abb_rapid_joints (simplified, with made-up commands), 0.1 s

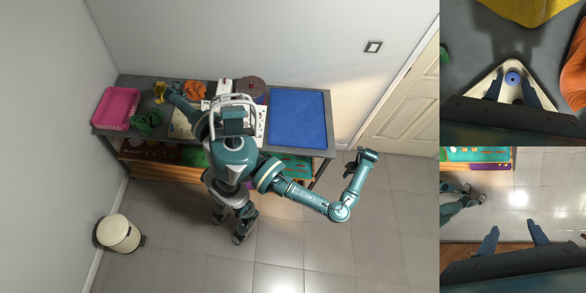R joints 87 80 -74 93 -89 104 -37, 409 -485 283, -1 1 -100, 76 -65 -1, 60. L joints 63 89 -111 54 122 -53 29, 223 728 19, -1 0 -100, 97 -25 -1, 40. Torso joints 494. Base. Camera -463 -465 1578, 35 40 -85, 71 -71 -4
T_ROB_R: MoveAbsJ [87.2,80.4,-73.8,93.2,-89.3,103.7,-36.7], v10, fine, tool0;
T_ROB_R: g_MoveTo 59.8;
T_ROB_L: MoveAbsJ [62.8,88.8,-111.2,53.6,122.5,-53.0,29.2], v10, fine, tool0;
T_ROB_L: g_MoveTo 39.9;
Set_torso [493.7];
Set_base [0.0,0.0,0.0];

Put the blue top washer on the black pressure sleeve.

T_ROB_L: MoveAbsJ [62.4,88.5,-111.4,53.3,123.1,-52.6,28.9], v30, fine, tool0;
